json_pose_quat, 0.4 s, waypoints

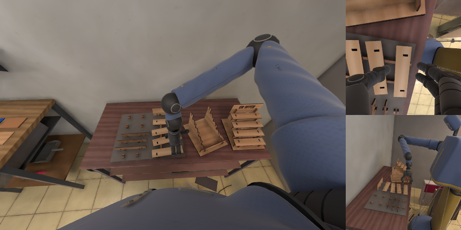R 438 -30 104, -3 -1 -100, -99 -12 3, 65, tips 0 -45 177, 15 43 178, -15 43 178. Camera 133 -8 803, 62 -3 -78, -5 -100 0
{"arm": {"position": [0.438, -0.030, 0.104], "rotation": [0.013, 0.749, -0.662, -0.009], "gripper": 0.065, "thumb": [0.000, -0.045, 0.177], "index": [0.015, 0.043, 0.178], "middle": [-0.015, 0.043, 0.178]}}

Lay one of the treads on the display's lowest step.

{"arm": {"position": [0.434, 0.008, 0.056], "rotation": [0.010, 0.743, -0.670, -0.009], "gripper": 0.066, "index": [0.015, 0.044, 0.178]}}
